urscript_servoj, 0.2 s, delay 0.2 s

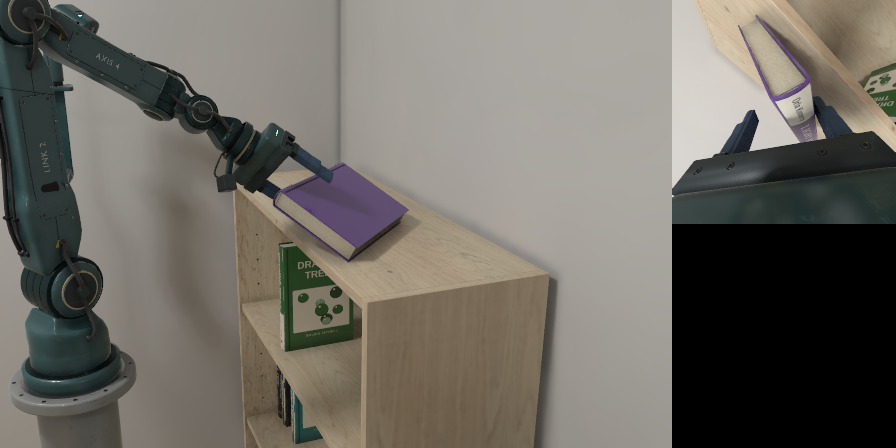R joints -31 -8 134 31 7 142, 397 67 1143, 79 -13 -60, -43 58 -69, 76. Camera 25 -1016 1438, 34 89 -30, 93 -36 0
servoj([-0.5334, -0.1408, 2.3369, 0.5438, 0.1230, 2.4859])
rq_move(78)

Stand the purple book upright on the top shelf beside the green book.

servoj([-0.5056, -0.1522, 2.3113, 0.5257, 0.1479, 2.4511])
rq_move(123)
